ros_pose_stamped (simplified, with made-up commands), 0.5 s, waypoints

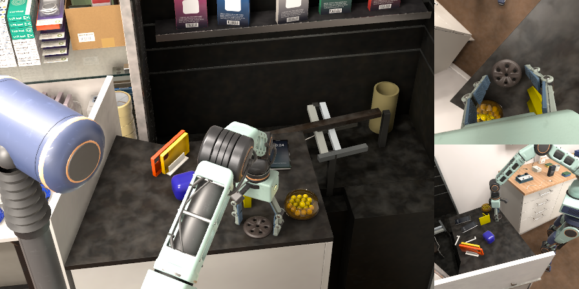R 531 319 19, 0 -1 -100, -50 87 -1, 94. Camera -272 -669 1463, 42 61 -67, 80 -59 -3
pose: {position: {x: 0.5305, y: 0.3193, z: 0.0188}, orientation: {x: -0.258, y: 0.966, z: -0.007, w: 0.000}}
gripper: {position: 0.0944}

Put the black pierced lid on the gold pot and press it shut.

pose: {position: {x: 0.5312, y: 0.3192, z: 0.0189}, orientation: {x: -0.258, y: 0.966, z: -0.006, w: 0.000}}
gripper: {position: 0.0714}
